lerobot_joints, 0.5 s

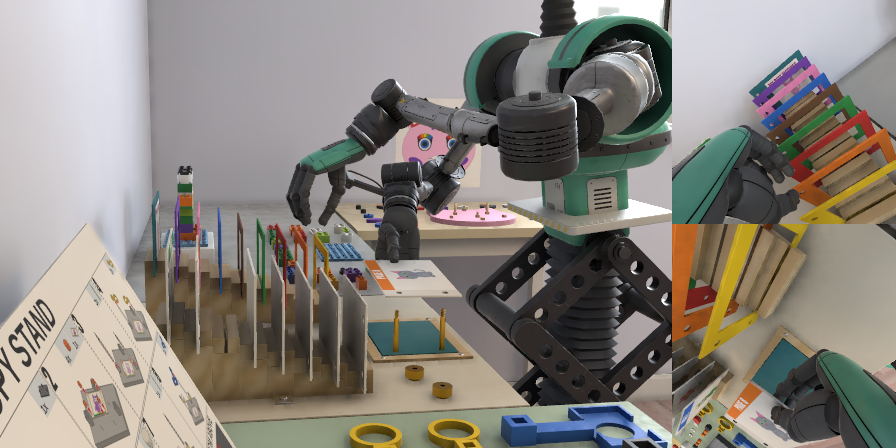R joints 29 32 -57 123 45 -58 157, 359 111 108, 13 99 -10, 15 -12 -98, 0, tips 16 41 124, 22 54 125, 4 53 125, -12 51 121, -27 51 110. L joints 77 46 -77 125 35 -85 76, 486 84 181, 11 0 -99, -99 1 -11, 15, tips 15 -32 124, 21 -62 126, 4 -62 126, -12 -62 122, -27 -64 110. Torso joints 246. Base. Camera 664 1334 391, -17 -97 -17, -99 17 1
{"right_j1.pos": 29.1, "right_j2.pos": 32.2, "right_j3.pos": -57.0, "right_j4.pos": 123.2, "right_j5.pos": 44.7, "right_j6.pos": -57.6, "right_j7.pos": 157.3, "right_grip.pos": 0, "right_thumb_x.pos": 15.7, "right_thumb_y.pos": 40.9, "right_thumb_z.pos": 123.8, "right_index_x.pos": 21.9, "right_index_y.pos": 54.4, "right_index_z.pos": 125.5, "right_middle_x.pos": 4.2, "right_middle_y.pos": 52.9, "right_middle_z.pos": 125.3, "right_ring_x.pos": -12.1, "right_ring_y.pos": 51.5, "right_ring_z.pos": 121.4, "right_little_x.pos": -27.4, "right_little_y.pos": 50.7, "right_little_z.pos": 109.6, "left_j1.pos": 76.6, "left_j2.pos": 46.2, "left_j3.pos": -76.9, "left_j4.pos": 125.2, "left_j5.pos": 35.2, "left_j6.pos": -85.3, "left_j7.pos": 75.7, "left_grip.pos": 15, "left_thumb_x.pos": 15.1, "left_thumb_y.pos": -32.1, "left_thumb_z.pos": 124.0, "left_index_x.pos": 20.8, "left_index_y.pos": -61.7, "left_index_z.pos": 125.8, "left_middle_x.pos": 4.5, "left_middle_y.pos": -61.7, "left_middle_z.pos": 125.6, "left_ring_x.pos": -12.4, "left_ring_y.pos": -62.0, "left_ring_z.pos": 121.9, "left_little_x.pos": -27.3, "left_little_y.pos": -64.3, "left_little_z.pos": 109.5, "t1.pos": 245.6, "forward.pos": 0.0, "left.pos": 0.0, "turn_left.pos": 0.0}

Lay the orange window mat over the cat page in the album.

{"right_j1.pos": 28.9, "right_j2.pos": 32.1, "right_j3.pos": -57.1, "right_j4.pos": 122.8, "right_j5.pos": 44.8, "right_j6.pos": -57.4, "right_j7.pos": 157.0, "right_grip.pos": 0, "right_thumb_x.pos": 17.0, "right_thumb_y.pos": 57.2, "right_thumb_z.pos": 116.9, "right_index_x.pos": 20.6, "right_index_y.pos": 43.9, "right_index_z.pos": 121.4, "right_middle_x.pos": 4.5, "right_middle_y.pos": 48.2, "right_middle_z.pos": 123.2, "right_ring_x.pos": -12.6, "right_ring_y.pos": 50.3, "right_ring_z.pos": 121.1, "right_little_x.pos": -27.1, "right_little_y.pos": 51.5, "right_little_z.pos": 109.6, "left_j1.pos": 74.8, "left_j2.pos": 43.4, "left_j3.pos": -79.5, "left_j4.pos": 123.6, "left_j5.pos": 27.5, "left_j6.pos": -84.5, "left_j7.pos": 78.4, "left_grip.pos": 16, "left_thumb_x.pos": 15.1, "left_thumb_y.pos": -31.6, "left_thumb_z.pos": 124.0, "left_index_x.pos": 20.8, "left_index_y.pos": -61.7, "left_index_z.pos": 125.8, "left_middle_x.pos": 4.5, "left_middle_y.pos": -61.7, "left_middle_z.pos": 125.6, "left_ring_x.pos": -12.4, "left_ring_y.pos": -62.1, "left_ring_z.pos": 122.0, "left_little_x.pos": -27.3, "left_little_y.pos": -64.3, "left_little_z.pos": 109.5, "t1.pos": 245.7, "forward.pos": 0.0, "left.pos": 0.0, "turn_left.pos": 0.0}
